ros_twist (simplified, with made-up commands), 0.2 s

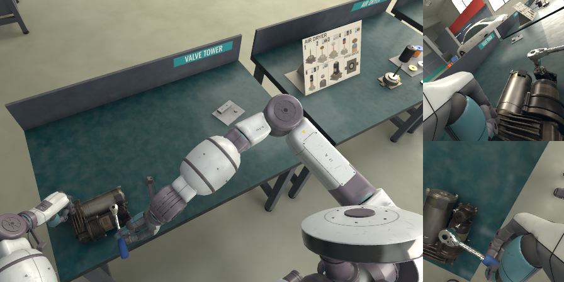R 608 421 139, 23 91 -35, -7 -35 -94, 12, tips 21 42 152, 33 74 154, 10 76 154. L 811 539 97, 12 -16 -98, -54 82 -20, 0, tips 30 -55 100, 25 -63 154, 8 -54 93. Base. Camera 209 401 1134, 45 -37 -81, -58 -81 5

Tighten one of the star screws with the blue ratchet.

right_twist: {linear: {x: 0.007, y: 0.000, z: -0.002}, angular: {x: 0.12, y: 0.39, z: 0.00}}
right_gripper: {position: 0.000}
right_thumb: {thumb_x: 0.000, thumb_y: 0.000, thumb_z: 0.000}
right_index: {index_x: 0.000, index_y: 0.000, index_z: 0.000}
right_middle: {middle_x: 0.000, middle_y: 0.000, middle_z: 0.000}
left_twist: {linear: {x: 0.000, y: 0.000, z: 0.000}, angular: {x: 0.00, y: 0.00, z: 0.00}}
left_gripper: {position: 0.000}
left_thumb: {thumb_x: 0.000, thumb_y: 0.000, thumb_z: 0.000}
left_index: {index_x: 0.000, index_y: 0.000, index_z: 0.000}
left_middle: {middle_x: 0.000, middle_y: 0.000, middle_z: 0.000}
cmd_vel: {linear: {x: 0.000, y: 0.000}, angular: {z: 0.00}}
